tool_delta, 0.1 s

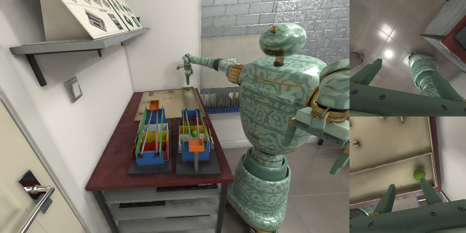R 89 493 1464, -1 100 -1, -2 1 100, 54. L 352 342 342, -1 100 0, -43 0 90, 110. Base. Camera 592, -3 50 87, 100 6 0

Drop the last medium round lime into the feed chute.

R495531521498499499500 L500500500 B500500500
